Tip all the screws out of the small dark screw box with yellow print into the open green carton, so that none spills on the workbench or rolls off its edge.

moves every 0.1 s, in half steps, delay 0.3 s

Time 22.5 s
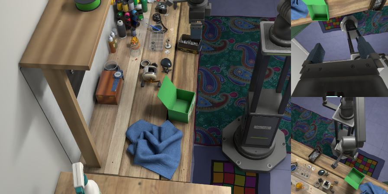C552 R525725502500600500514500599094

hold
R501508509497500503500
R501520523494500506500
R502532540490500511500
R503544556488498517500
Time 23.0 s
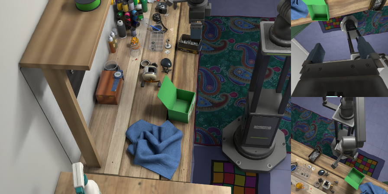C552 R525725503500600500514500599094

R506554567485498520500
R507560576484500524500
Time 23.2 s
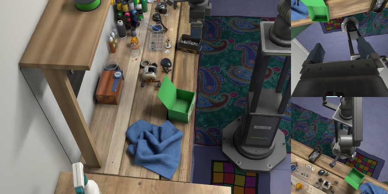C552 R525727506497600497514504599094

R508564578484502524500
R508566578486502525500
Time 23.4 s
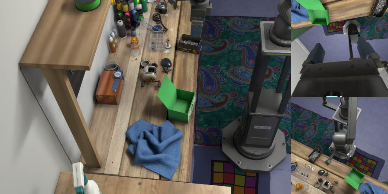C552 R525732512490599492513509599094

R510564575490502524500
R509560570493504523500
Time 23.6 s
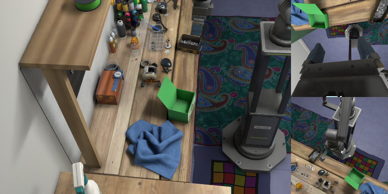C552 R526739520482597486512517598094

R507556563496504520500
R507550557498506518500
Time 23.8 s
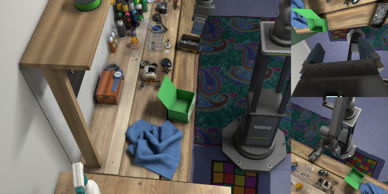C552 R527746528473594481512523597094

R507548551499506516500
R506546546501506515500
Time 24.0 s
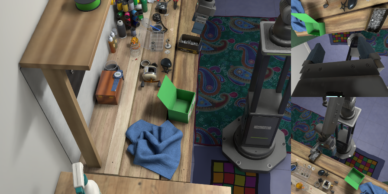C552 R528752535465591479511526596094

R505544544502506513500
R505544542503508511500
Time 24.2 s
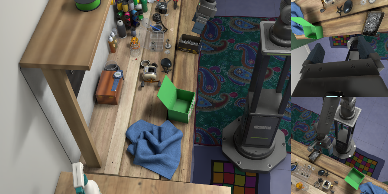C552 R529757541459589479512528595094

R504542539505508512500
R505542537507508511500
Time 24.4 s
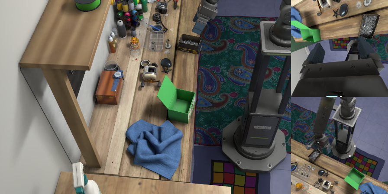C552 R529762546454587481513528595094

R504542535508510509500
R502544534508510509500
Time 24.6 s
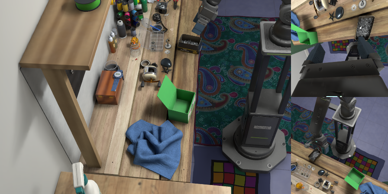C552 R530767550450585483515528595094

R500544532508510507500
R498544531511512504500
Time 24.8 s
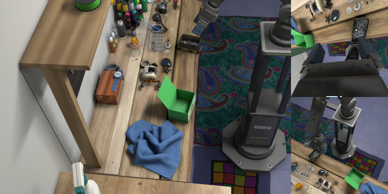C552 R530771554446583487517526595094

R497544528513514500500
R495544528514514496500
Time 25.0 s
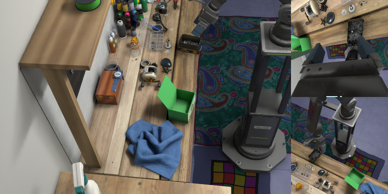C552 R530776557444582491520524595094

R493540523514514494500
R492534518513512492500
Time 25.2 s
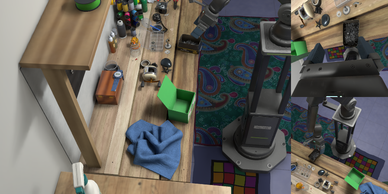C552 R530780561443582497524520595094

R493528515511510493500
R494522511507506492500
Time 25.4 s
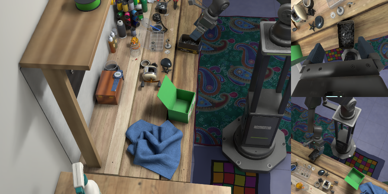C552 R530785563444583504529515594094

R498514506504504495500
hold
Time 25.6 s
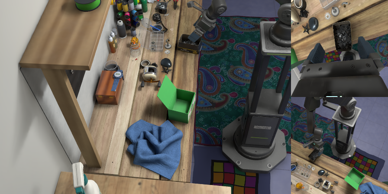C552 R529788565447584510534510594094

hold
R500500500
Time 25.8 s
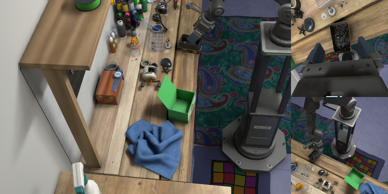C552 R528791566450586513536507593094

hold
R498504499501500498500
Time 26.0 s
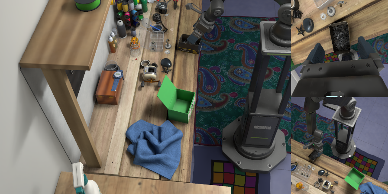C552 R528791566450585513536507593094

R494520500501500496500
R489538503502500494500
R486552504501500492500
R484558503500500494494
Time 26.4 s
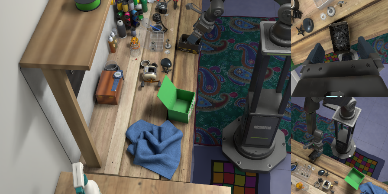C552 R528791566450586513536507593094

R486556504499500496500
R488546505
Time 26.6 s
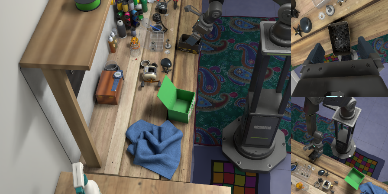C552 R527795566452587514537505593094

R491532503
R493522502500500500494
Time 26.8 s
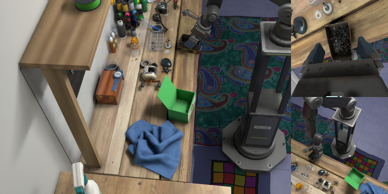C552 R526801567454588514537504593094

hold
R498502499502500501494
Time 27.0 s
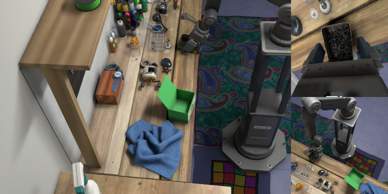C552 R524806567455588514537504593088

hold
R500500500500500500494
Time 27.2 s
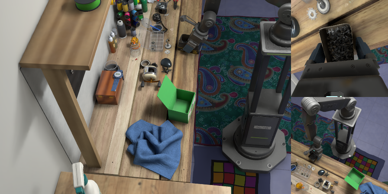C552 R523809567455588514537504593082

hold
R500500500500500500494
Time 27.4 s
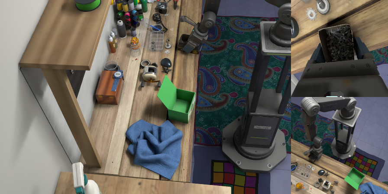C552 R523809567455588514537504593076

hold
R500500500500500500494
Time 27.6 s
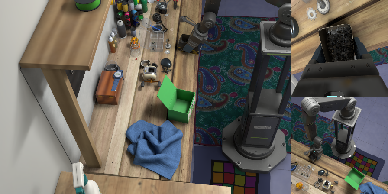C552 R523809567455588514537504593072

hold
hold
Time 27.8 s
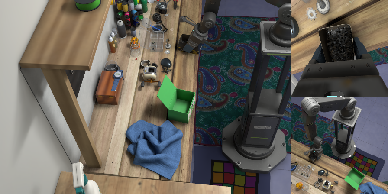C552 R523809567455588514537503593072

R500486500499498502500
R499470497499498504500
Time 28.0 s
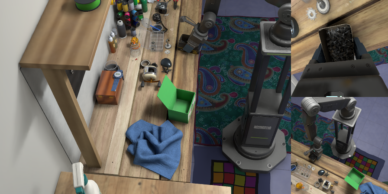C552 R523809567455588514537504593072

R497446497498496506500
R497430495499492508500
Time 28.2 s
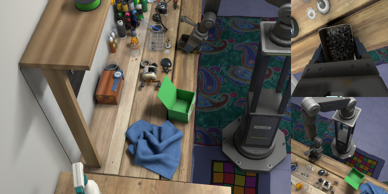C552 R523809567455588514537503593071

R499434496499492510500
R499450497499492508500
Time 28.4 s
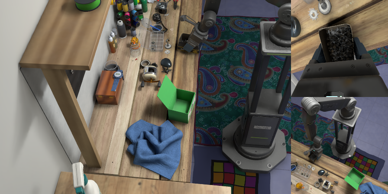C552 R523805567454588513536505593071

R499472497
hold
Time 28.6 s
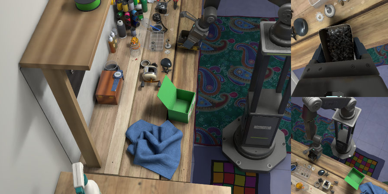C552 R523800566452587512533506594071

R500498500499500502500
hold
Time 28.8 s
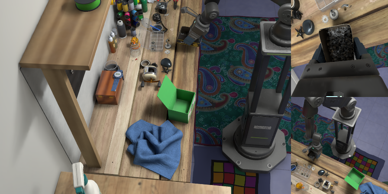C552 R523795566449585510530507595071

hold
hold
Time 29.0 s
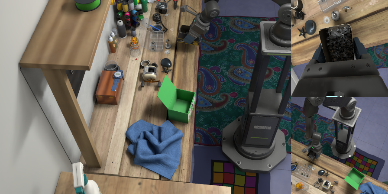C552 R523793566448585510530507595071

R500492487499496502500
R498486474497490503500
